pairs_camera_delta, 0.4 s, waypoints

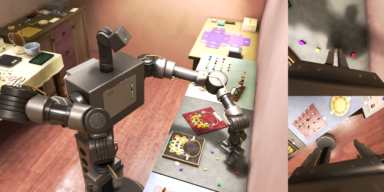R -125 315 919, 0 80 60, -66 45 -61, 110. L 466 355 1492, 0 80 60, 60 48 -64, 12. Camera 1206, 0 -80 -60

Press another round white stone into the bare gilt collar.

R: position x=+0 y=+0 z=+0 rotation rx=+0.0 ry=+0.1 rz=+0.0 | L: position x=-75 y=-29 z=-5 rotation rx=-0.1 ry=+19.0 rz=+14.6 grip=-12
